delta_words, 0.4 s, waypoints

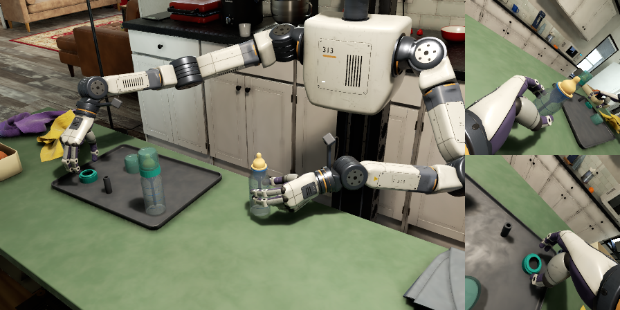R -465 627 1166, 0 100 -1, -45 -1 -89, 62, tips 15 8 124, 24 85 126, 6 86 126, -10 40 66, -21 39 59. L 43 617 972, -85 26 46, 47 0 88, 47, tips 15 -16 124, 24 -78 125, 6 -78 125, -10 -43 56, -22 -41 51. Base. Camera 686, -2 47 88, 100 5 0

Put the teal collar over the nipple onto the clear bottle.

R down 38 tipaway 0 close 1t500499499i500500500m500501500r500500500l500500500 L right 0 close 14t502467491i498516497m499517495r500500500l500500500 B500500500
